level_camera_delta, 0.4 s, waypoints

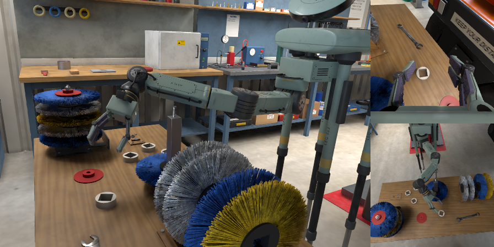R -217 319 785, -26 63 -73, -96 -22 16, 76. Base. Camera 502, 1 31 95, 100 -4 0

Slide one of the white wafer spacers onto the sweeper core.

R501619490483486476500
